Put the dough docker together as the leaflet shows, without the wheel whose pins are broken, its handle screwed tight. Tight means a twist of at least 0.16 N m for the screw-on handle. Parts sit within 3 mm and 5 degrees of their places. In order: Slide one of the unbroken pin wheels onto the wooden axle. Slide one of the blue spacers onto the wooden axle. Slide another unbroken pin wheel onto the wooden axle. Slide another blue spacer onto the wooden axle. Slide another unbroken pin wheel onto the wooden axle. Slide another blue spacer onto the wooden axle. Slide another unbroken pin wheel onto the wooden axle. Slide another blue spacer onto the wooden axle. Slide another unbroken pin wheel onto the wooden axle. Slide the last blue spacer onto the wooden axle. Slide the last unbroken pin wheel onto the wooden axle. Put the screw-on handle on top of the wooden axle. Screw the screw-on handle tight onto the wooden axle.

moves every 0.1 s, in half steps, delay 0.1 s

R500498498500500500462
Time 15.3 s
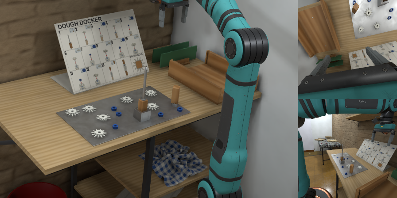C528 R540677743500600500422500438110

R499502489
R494508476
R487520453498500500500
R482534434497502497500
R476550416491504494500
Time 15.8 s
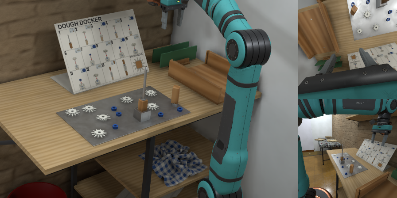C528 R538679739500600499421500438072

R473562404488504491500
R472572400484504488500
R473576401483506487500
R475580401481506487500
R476582405481506487500
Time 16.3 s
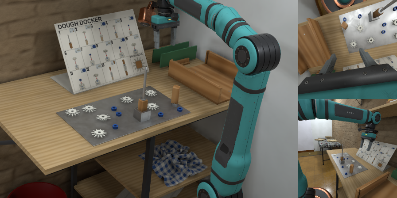C528 R532695718509599489419500441072

R477588410481506487500
R478592414480508489500
R479598420480508489500
R481600427480506489500
R485604438484506490500
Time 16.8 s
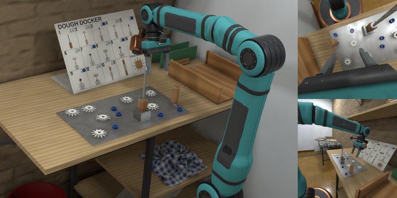C528 R527715699517595474416500445072

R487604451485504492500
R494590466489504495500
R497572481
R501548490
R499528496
